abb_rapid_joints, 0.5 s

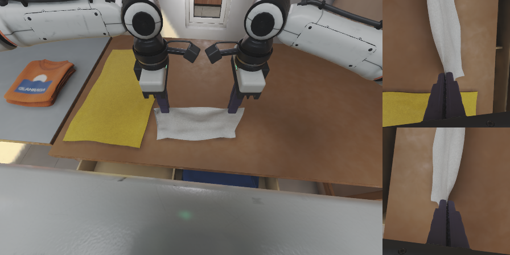R joints 79 27 -79 100 82 -97 -24, 445 -89 270, 0 0 -100, 100 10 0, 2. L joints 89 34 -92 107 89 -88 -12, 426 115 271, 0 0 -100, -100 -10 0, 2. Torso joints 374. Base. Head 6 60. Camera 136 7 671, 50 5 -87, 10 -100 0
T_ROB_R: MoveAbsJ [79.3,27.1,-79.4,99.7,81.6,-97.0,-24.3], vmax, fine, tool0;
T_ROB_R: g_MoveTo 2.4;
T_ROB_L: MoveAbsJ [89.2,33.8,-91.5,106.6,89.0,-88.1,-11.6], vmax, fine, tool0;
T_ROB_L: g_MoveTo 2.2;
Set_torso [374.0];
Set_base [0.0,0.0,0.0];
Set_head [5.6,60.1];

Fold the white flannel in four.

T_ROB_R: MoveAbsJ [85.3,26.3,-76.8,94.3,86.3,-101.6,-23.5], vmax, fine, tool0;
T_ROB_R: g_MoveTo 4.8;
T_ROB_L: MoveAbsJ [94.1,28.9,-88.1,95.5,94.0,-93.3,-22.6], vmax, fine, tool0;
T_ROB_L: g_MoveTo 0.8;
